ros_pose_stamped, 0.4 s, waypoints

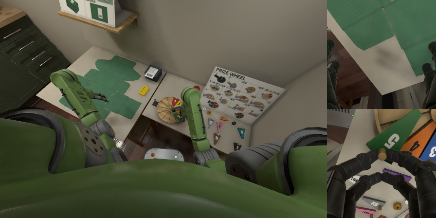R 376 -117 92, -5 -5 -100, 98 18 -6, 7, tips 19 -10 147, 18 13 147, -18 6 144, -18 -6 144. L 399 485 146, 0 0 -100, 64 -77 0, 126, tips 18 74 147, 18 -74 147, -18 -74 147, -18 74 147. Base. Camera 94 6 794, 43 3 -90, 8 -100 0
right_pose: {position: {x: 0.3763, y: -0.1168, z: 0.0922}, orientation: {x: -0.638, y: -0.769, z: 0.035, w: 0.001}}
right_gripper: {position: 0.0066}
right_thumb: {thumb_x: 0.0185, thumb_y: -0.0097, thumb_z: 0.1465}
right_index: {index_x: 0.0184, index_y: 0.0128, index_z: 0.1465}
right_middle: {middle_x: -0.0184, middle_y: 0.0059, middle_z: 0.1436}
right_ring: {ring_x: -0.0184, ring_y: -0.0058, ring_z: 0.1435}
left_pose: {position: {x: 0.3988, y: 0.4854, z: 0.1461}, orientation: {x: 0.940, y: 0.342, z: 0.000, w: 0.001}}
left_gripper: {position: 0.1261}
left_thumb: {thumb_x: 0.0184, thumb_y: 0.0740, thumb_z: 0.1466}
left_index: {index_x: 0.0184, index_y: -0.0741, index_z: 0.1465}
left_middle: {middle_x: -0.0184, middle_y: -0.0741, middle_z: 0.1465}
left_ring: {ring_x: -0.0184, ring_y: 0.0741, ring_z: 0.1465}
base: {forward: 0.0000, left: 0.0000, turn_left: 0.000}

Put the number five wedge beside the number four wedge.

right_pose: {position: {x: 0.3760, y: -0.1124, z: 0.0702}, orientation: {x: -0.771, y: -0.635, z: 0.042, w: 0.011}}
right_gripper: {position: 0.0000}
right_thumb: {thumb_x: 0.0185, thumb_y: 0.0010, thumb_z: 0.1421}
right_index: {index_x: 0.0184, index_y: -0.0039, index_z: 0.1396}
right_middle: {middle_x: -0.0184, middle_y: -0.0014, middle_z: 0.1403}
right_ring: {ring_x: -0.0184, ring_y: 0.0015, ring_z: 0.1403}
left_pose: {position: {x: 0.3987, y: 0.4852, z: 0.1463}, orientation: {x: 0.940, y: 0.342, z: 0.001, w: 0.000}}
base: {forward: 0.0000, left: 0.0001, turn_left: 0.000}
